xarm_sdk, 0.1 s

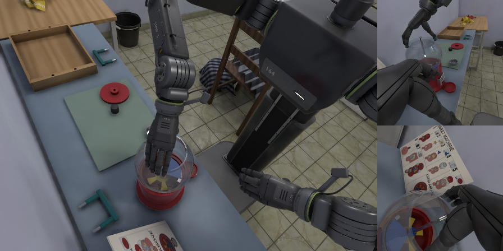R 528 -25 1032, -1 2 -100, 71 70 0, 81, tips 12 -20 98, 17 98 99, 3 97 101, -10 94 100, -24 91 84. L 364 163 1041, -43 -38 -82, -65 76 0, 81, tips 13 10 103, 18 -89 104, 3 -90 105, -11 -90 102, -24 -88 86. Base. Camera 704 176 1528, -45 -39 -80, -80 59 16
right.set_servo_cartesian([527.5, -25.3, 1031.8, 179.8, -1.2, 134.8])
right.set_gripper_position(850)
right.move_thumb(12.4, -19.6, 98.4)
right.move_index(17.4, 97.6, 98.8)
right.move_middle(3.5, 97.2, 101.0)
right.move_ring(-10.3, 94.0, 100.3)
right.move_little(-23.6, 91.1, 83.6)
left.set_servo_cartesian([364.5, 163.4, 1040.6, -179.7, -35.0, -139.4])
left.set_gripper_position(850)
left.move_thumb(12.6, 10.3, 103.3)
left.move_index(17.7, -89.0, 104.2)
left.move_middle(3.3, -89.5, 105.2)
left.move_ring(-10.5, -90.1, 102.1)
left.move_little(-23.6, -87.9, 85.7)
base.move(0.0, 0.0, 0.0)

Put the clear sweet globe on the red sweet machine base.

right.set_servo_cartesian([526.7, -25.3, 1023.2, 179.8, -0.7, 134.8])
right.move_thumb(8.8, -9.1, 101.3)
right.move_index(15.8, 86.8, 102.7)
right.move_middle(4.3, 89.6, 102.9)
right.move_ring(-8.5, 87.7, 102.2)
right.move_little(-23.5, 90.9, 83.8)
left.set_servo_cartesian([364.3, 163.5, 1040.6, -179.7, -34.9, -139.4])
base.move(0.1, 0.0, 0.0)
